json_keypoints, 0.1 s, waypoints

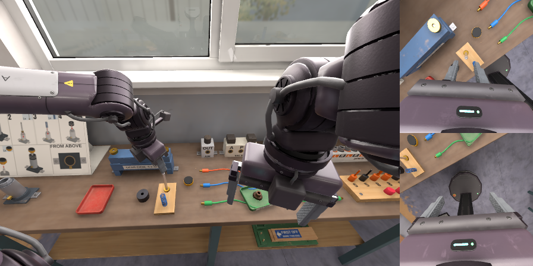R 304 -40 282, 0 0 -100, 0 -100 0, 110. L 414 260 167, 16 -7 -98, -41 -91 0, 38. Base. Camera 137 28 549, 76 24 -60, 31 -95 0
{"right": {"points": [304.4, -40.4, 401.6, 304.4, 24.5, 281.6, 304.2, -105.5, 281.7]}, "left": {"points": [394.8, 267.8, 284.7, 402.1, 233.2, 166.4, 425.9, 285.9, 166.6]}, "base": [0.0, 0.0, 0.000]}

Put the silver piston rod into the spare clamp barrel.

{"right": {"points": [303.4, -40.9, 402.1, 303.5, 24.1, 282.1, 303.4, -105.9, 282.1]}, "left": {"points": [398.3, 265.1, 258.7, 406.1, 230.5, 140.5, 429.6, 283.2, 140.7]}, "base": [-0.2, -0.2, 0.000]}
